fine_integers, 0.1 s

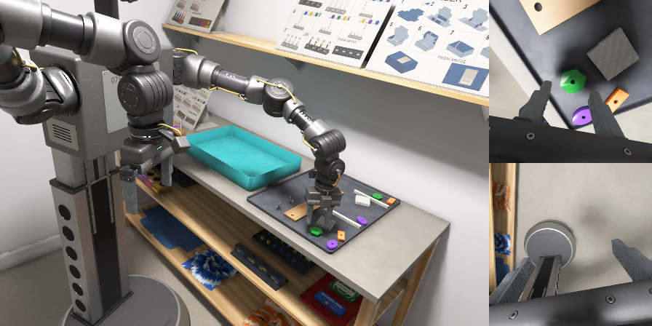R 418 -259 350, 1 0 -100, 13 -99 0, 110. L 658 283 61, 0 0 -100, 85 53 0, 52. Base. Camera 844 -716 733, -39 81 -44, 88 47 9
41813,-25888,34986,31340,2061,94,11000,65837,28350,6063,15226,27413,-20,5228,0,0,0

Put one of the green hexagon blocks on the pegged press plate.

42090,-25992,34833,31349,2062,86,11000,66054,28451,4871,15131,27520,-12,5228,1,0,-2
